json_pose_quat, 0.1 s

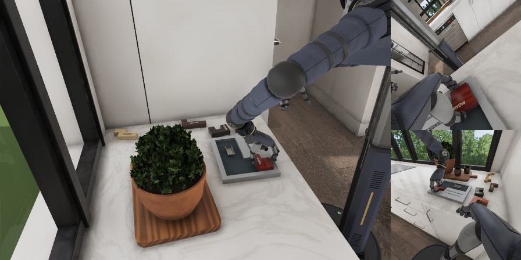R 237 -74 1003, -33 49 -81, 83 56 -1, 96, tips 15 -12 123, 21 106 124, 4 106 125, -13 107 122, -28 104 102. L 340 268 927, 0 0 -100, 90 43 0, 54, tips 14 -11 124, 24 -80 125, 7 -80 125, -10 -43 56, -22 -42 51. Base. Camera 265 1193 1649, 30 -79 -53, -95 -31 -6
{"right": {"position": [0.237, -0.074, 1.003], "rotation": [0.275, -0.448, -0.839, -0.143], "gripper": 0.096, "thumb": [0.015, -0.012, 0.123], "index": [0.021, 0.106, 0.124], "middle": [0.004, 0.106, 0.125], "ring": [-0.013, 0.107, 0.122], "little": [-0.028, 0.104, 0.102]}, "left": {"position": [0.340, 0.268, 0.927], "rotation": [0.001, -0.532, -0.847, 0.002], "gripper": 0.054, "thumb": [0.014, -0.011, 0.124], "index": [0.024, -0.080, 0.125], "middle": [0.007, -0.080, 0.125], "ring": [-0.010, -0.043, 0.056], "little": [-0.022, -0.042, 0.051]}, "base": [0.000, 0.000, 0.000]}

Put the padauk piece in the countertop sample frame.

{"left": {"position": [0.340, 0.268, 0.928], "gripper": 0.039, "thumb": [0.015, -0.017, 0.124], "index": [0.024, -0.078, 0.125], "middle": [0.007, -0.077, 0.125], "ring": [-0.010, -0.044, 0.055], "little": [-0.021, -0.041, 0.052]}}
